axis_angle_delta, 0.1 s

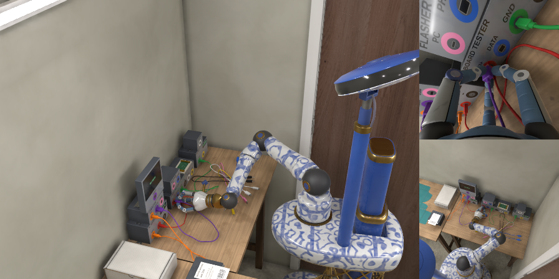R 658 -7 876, 95 -15 -27, -26 4 -96, 11, tips 0 -14 145, 11 7 145, -11 7 145. Base. Camera 140 1453 2189, 20 -82 -54, -98 -21 -4

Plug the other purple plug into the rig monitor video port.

position: -0.7 0.1 0.9; gripper: 0.0; thumb: 0.0 1.1 -0.6; index: -1.2 -0.9 -0.8; middle: 1.4 -0.8 -0.8
base: 0.0 0.0 0.0
